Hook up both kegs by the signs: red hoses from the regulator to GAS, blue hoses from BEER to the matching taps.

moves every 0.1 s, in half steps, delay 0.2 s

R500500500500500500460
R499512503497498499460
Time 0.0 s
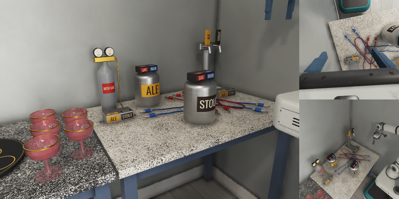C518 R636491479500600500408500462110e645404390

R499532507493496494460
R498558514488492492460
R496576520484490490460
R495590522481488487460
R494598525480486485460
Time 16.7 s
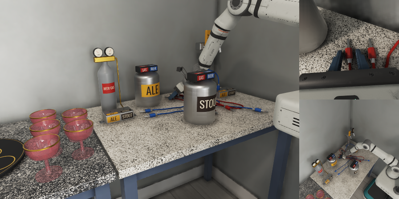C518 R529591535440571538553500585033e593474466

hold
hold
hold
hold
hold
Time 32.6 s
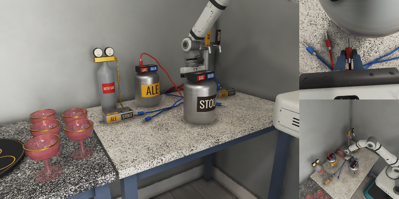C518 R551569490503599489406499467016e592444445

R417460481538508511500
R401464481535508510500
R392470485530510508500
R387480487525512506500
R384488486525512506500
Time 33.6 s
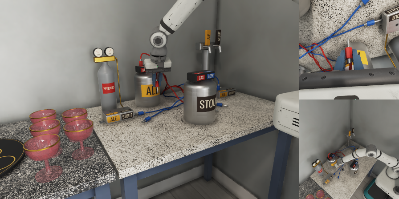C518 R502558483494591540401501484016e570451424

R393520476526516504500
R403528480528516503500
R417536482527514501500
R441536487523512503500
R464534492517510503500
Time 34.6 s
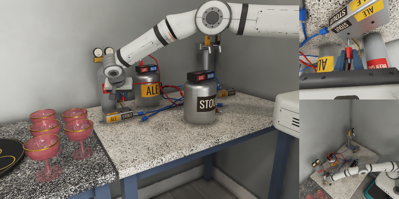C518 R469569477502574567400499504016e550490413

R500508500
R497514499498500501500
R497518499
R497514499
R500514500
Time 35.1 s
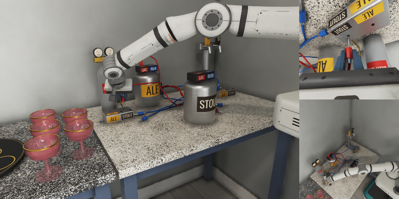C518 R468571476502574567400499504016e550492413

R500514500
hold
hold
hold
hold
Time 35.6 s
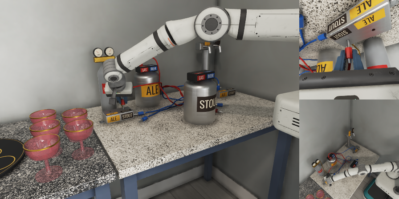C518 R468574476502575566400499504016e550494413

hold
R500512500502500499500
R500524500
R501534497497500499500
R501542497493500499500
R501550497
R501550497
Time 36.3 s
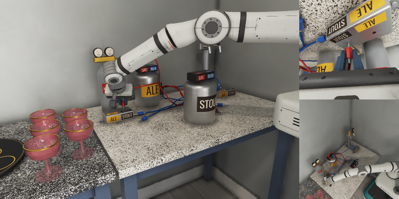C518 R468577476502575566400499504016e549498413

R501552497497500499500
hold
hold
hold
hold
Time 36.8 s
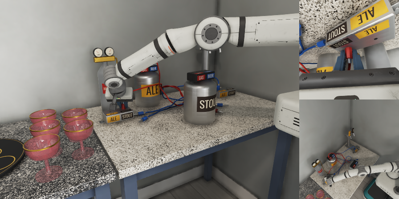C518 R468580476502574567400499504016e549501413

R502534499
R502538499
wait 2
R502528499497500497500
R502518499
R502506499499500498500
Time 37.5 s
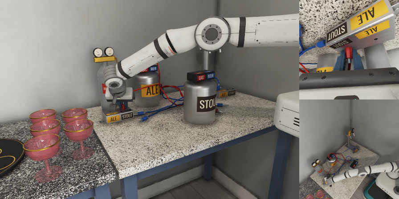C518 R468580476502574567400499504016e549501413

R502498499
R502496499
hold
hold
R502496499500500500516
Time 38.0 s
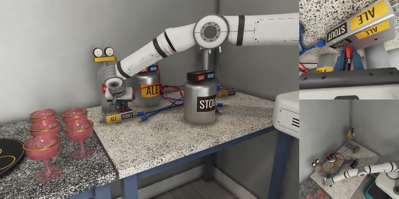C518 R468580476502574567400499504016e549499413

hold
hold
hold
hold
hold
hold
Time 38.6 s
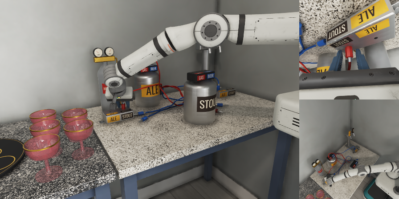C518 R468580476502574567400499504032e549499413

R500500500
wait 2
R500482485500500500503
R499464470
R500442452498500501500
R503438448495504502500
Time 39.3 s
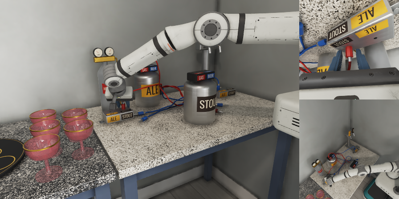C518 R468576474502574567400499504035e549495412

R509438461487512510500
R514448478479520516500
R522462495473524519500
R522474499471522519500
R522484501471522519500
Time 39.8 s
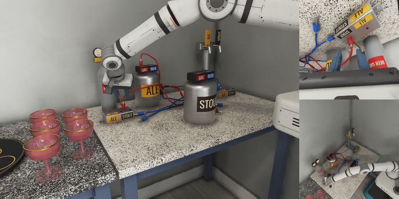C518 R471563466502582557402491516035e552477410

R522486501474524520500
R523490503474524520500
R524492505474524520500
R524494505471524519500
R524496505471524519500
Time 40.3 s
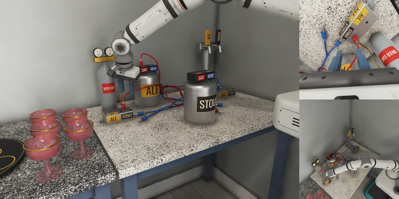C518 R476560466495593537410480539035e558465416

R522496505474524520500
R522498505474524520500
R523500507474524520500
R521500508474524520500
R520502506476524520500
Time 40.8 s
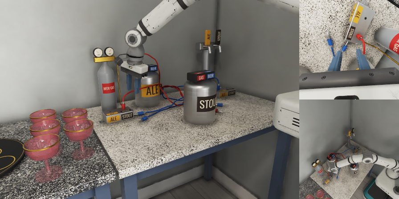C518 R482559468484597517425477561035e565457423

R520502506477524521500
R521506508477526521500
R520508511476526520500
R518512511476526520500
R518520510476526520500
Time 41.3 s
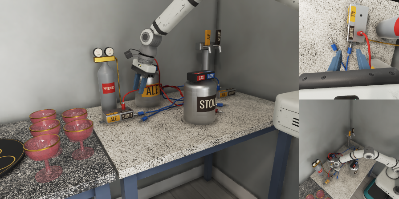C518 R487560470468595502444480581035e572452429

R517528512476528520500
R513538514478528519500
R510550517480530518500
R506558519480530518500
R501558522481528517500
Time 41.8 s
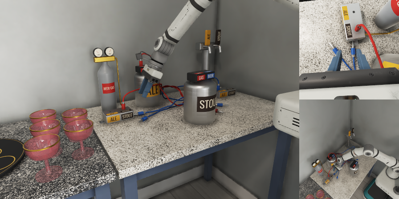C518 R491569473452588494468490594035e575454436

R496554521483526516500
R493542519489522514500
R495530513492516510500
R495514509496510506500
R499506503
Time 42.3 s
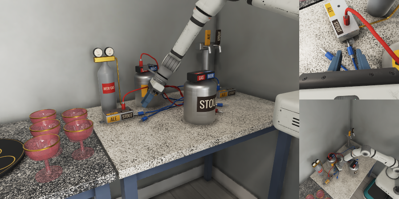C518 R491580477441581494488499599035e574462442

hold
hold
hold
R493522499499490503500
R486544498499484503500
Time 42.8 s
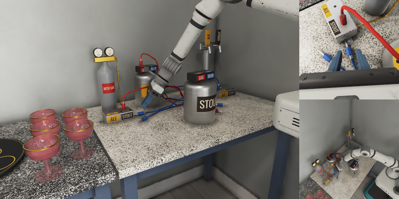C518 R490582478440580495491500600035e573464443

R484550498498486501500
R488534497500494500500
R494518496
R497512499
hold
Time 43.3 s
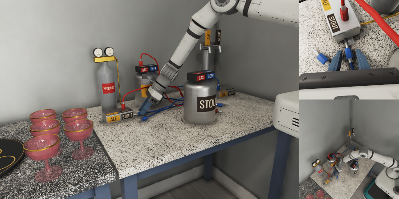C518 R488590477440579489483500598035e571474445

hold
hold
R500502500500500500465
hold
hold
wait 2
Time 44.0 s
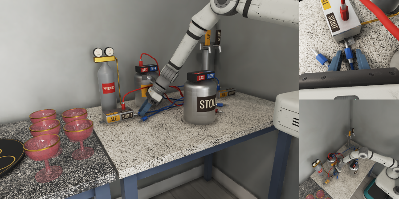C518 R487591478439579489483500598030e571474445

hold
hold
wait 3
R501478497
R503454497
R515424500510494498500
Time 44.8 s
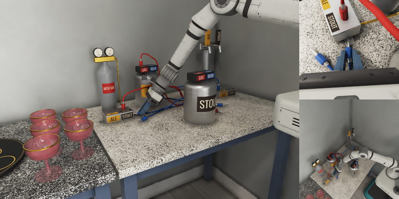C518 R487591478439579489483500598016e571474445

R534412502520488495500
R555406506527484492500
R573408511530482489500
R584414517534480487500
R590422521534480487500
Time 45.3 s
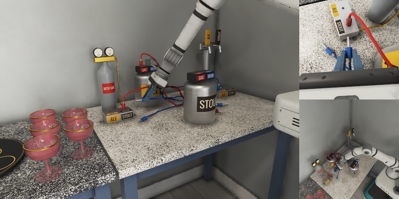C518 R497569479444583497473485595016e579452440

R597432524535480486500
R601438529535480486500
R603446535535478486500
R607454542535480484500
R610464549534480483500
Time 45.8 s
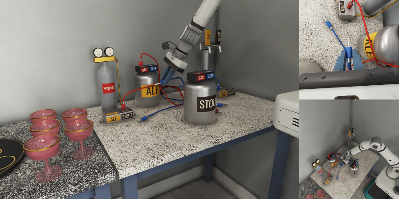C518 R521552485452587514454462580016e595432434

R612470553534480483500
R612478559533482481500
R611482562530484480500
R610488564530484478500
R611492566531484477500
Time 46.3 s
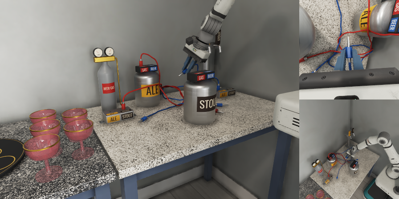C518 R548544498462587531436451558016e609423432

R610498569531484477500
R608504570531486475500
R602512570528486474500
R596518566525488473500
R589524565525490473500
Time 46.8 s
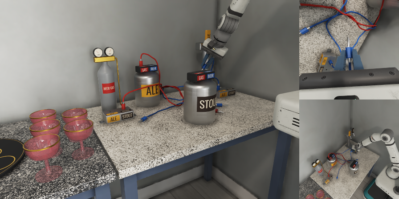C518 R575543515474584548419454536016e618421436

R586528564525490473500
R582530564524490471500
R577532564523490472500
R572536562523492472500
R565540561523492472500
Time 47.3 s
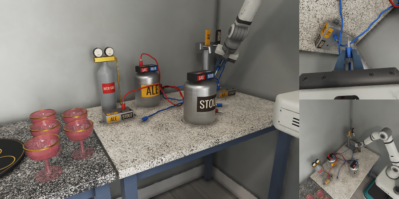C518 R596550532487577563407469519016e622427446

R557546558524492470500
R549550555524492470500
R538552546521492473500
R528550538519494478500
R519542527516494482500
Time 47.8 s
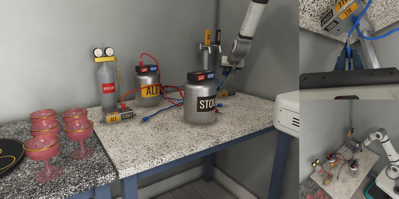C518 R609562546500565576401490508016e622441460

R512532517513496485500
R506516508
R501504502503500497500
hold
R499500498
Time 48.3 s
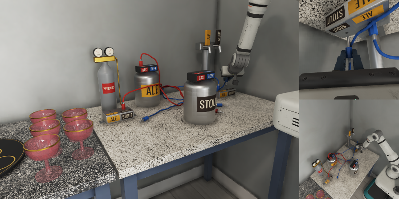C518 R612568550504558581400500505016e621449466

hold
R502504499
R504508498499500498500
R506512499
R504512500
R502514499
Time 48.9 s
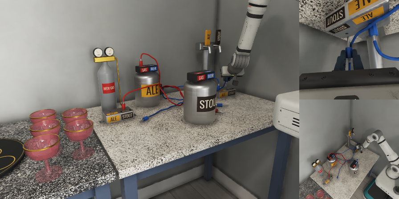C518 R612570550504558581400501505016e620450467

R499514498
R499512498
R500506500
hold
hold
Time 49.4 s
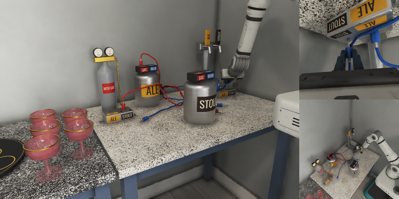C518 R613573550504558581400501505016e620452468

R500512500
R500524500
R500534500496500500500
R500538500491500500500
R500542500
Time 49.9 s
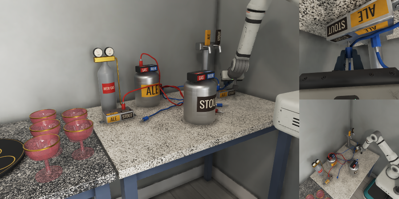C518 R613576550504558581400501505016e620455469

R502550499496498500500
R502544499
R502542499494500501500
hold
hold
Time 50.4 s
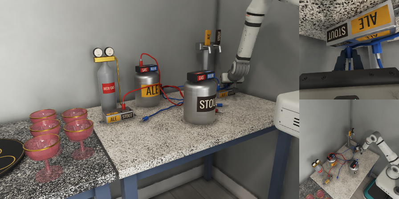C518 R613578549504556583400500504016e619458471

hold
R500544500
R501548497
hold
hold
R502526499493500499500
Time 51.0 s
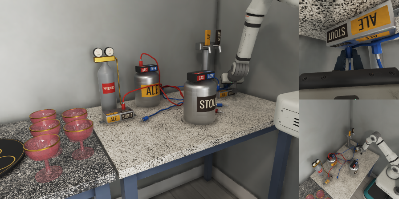C518 R613578549504555583400500505016e619458471

R500506500498500501510
R500502500500500500509
hold
R500498500
hold
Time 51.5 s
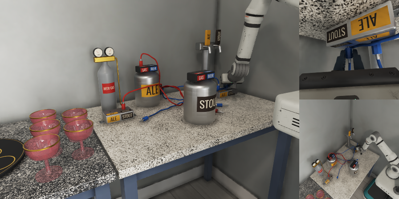C518 R612578549504555584400500505025e619458471

hold
hold
R502496499496500500500
R502492499493500499500
R500492500
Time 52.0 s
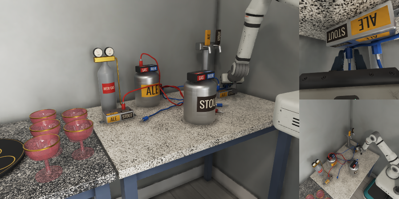C518 R613578549504556583400500505025e619457470

R499496498
hold
R500500500500498500476
R500500500
hold
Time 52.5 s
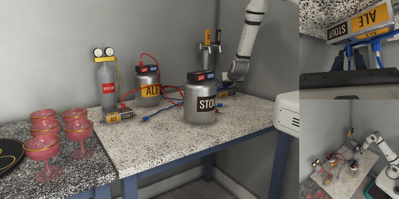C518 R613577549504558582400501504025e619455470

hold
hold
hold
R500510500498502501500
R500518500
R500528500496500500500
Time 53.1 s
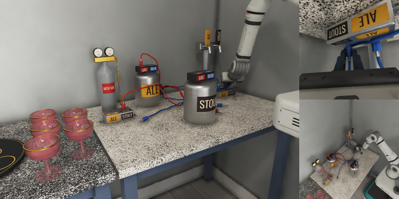C518 R613577549504558582400501504016e620456470

R500536500
R500538500
R500538500491500500500
hold
hold
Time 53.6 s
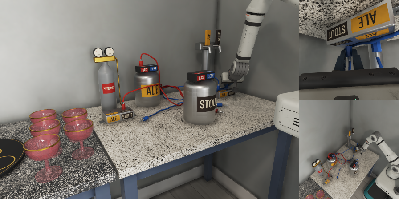C518 R613577549504556583400501505016e619457470

R500542500
R499546498
hold
hold
hold
hold
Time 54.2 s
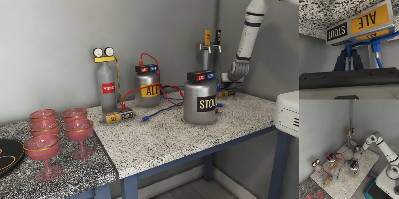C518 R612577549505556583400501505016e619457470

R501548497
R501550497
R501552497
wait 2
R501554497
R501558497
hold
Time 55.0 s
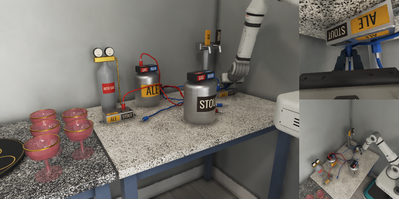C518 R612577549504555584400500505016e619458471

hold
R501540497
R501524497485498500500
R501506497487498499500
R501488497491500500500
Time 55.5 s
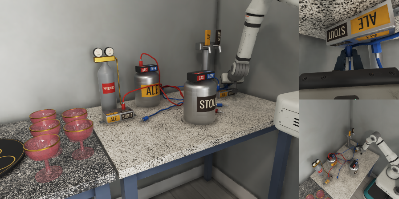C518 R612577549504556583400500505016e619457470

R501470497
R501454497500500500500
R501438497
R501426497504498500500
R499436498502486499500
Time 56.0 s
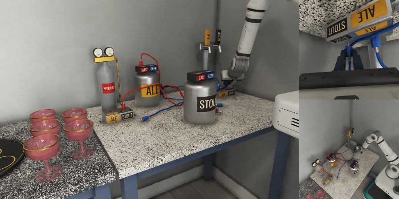C518 R613570549504558581400501504016e621450467

R498436505500472500500
R497432503500464500500
R499432503501462502500
R498440501501462502500
R499444503500464500500
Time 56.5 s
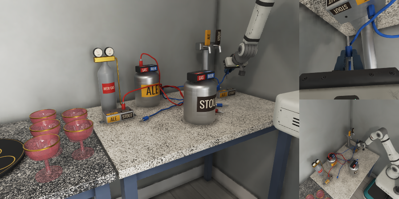C518 R612553550486558580402500482016e629437459

R498450501500468500500
R498456501500472500500
R498466501500478500500
R500476500500484500500
R500486500
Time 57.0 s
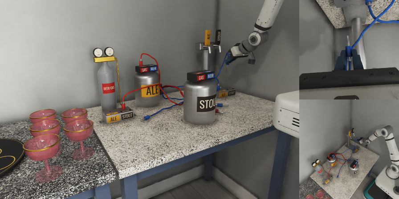C518 R612542550465558574410500457016e638431454

hold
hold
hold
R500522500
R500544500
R500568500
